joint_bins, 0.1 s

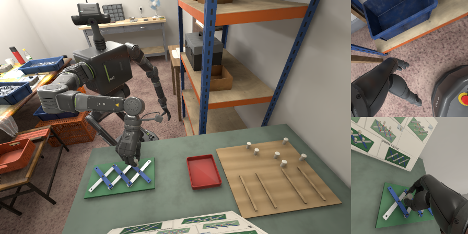R joints 108 43 -110 76 65 -93 107, 596 -402 939, 1 -4 -100, 26 -96 4, 2, tips 15 35 124, 16 59 125, 7 44 69, -10 41 61, -22 40 55. L joints -1 42 -61 48 56 -7 65, 103 400 347, -26 -48 -84, -57 -62 54, 96, tips 15 12 123, 21 -106 124, 4 -106 125, -13 -107 122, -28 -104 102. Torso joints 239. Base. Camera 950 -615 1472, -43 63 -65, 85 52 -6

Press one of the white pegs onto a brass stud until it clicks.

128 128 128 128 128 128 128 0 128 128 128 128 128 128 128 128 128 128 128 128 128 128 128 128 128 128 128 128 128 128 255 128 128 128 128 128 128 128 128 128 128 128 128 128 128 128 128 128 128 128
